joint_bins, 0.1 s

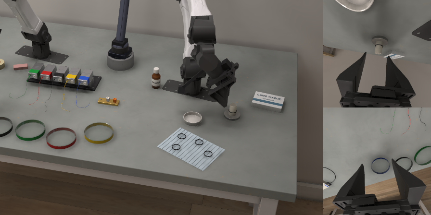R joints -1 27 72 84 88 1, 397 -297 119, -5 3 -100, 3 100 3, 75. L joints -28 -41 148 56 130 65, 154 440 66, -11 67 -73, -99 -16 0, 56. Camera 1544 736 1079, -75 -28 -60, -36 93 2

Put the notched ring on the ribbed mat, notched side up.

128 128 128 128 128 128 255 128 127 129 126 128 129 190
